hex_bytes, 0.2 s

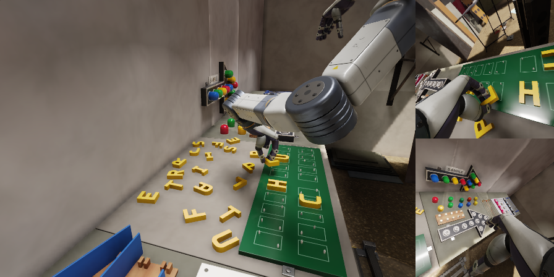R 487 -48 1015, 0 100 0, -25 0 97, 96, tips 15 -12 123, 21 106 124, 4 106 125, -13 107 122, -28 104 102. L 190 350 731, -1 100 -1, -95 -1 -31, 5, tips 15 -38 124, 24 -58 125, 6 -58 125, -10 -42 56, -22 -41 51. Base. Camera 413, -1 34 94, 100 3 0

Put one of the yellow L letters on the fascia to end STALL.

80080080080080080000080080080080080080080080080080080080080080080075A5F680A80A7F9626FFF800800800800800800800800800800800800800800800800800800
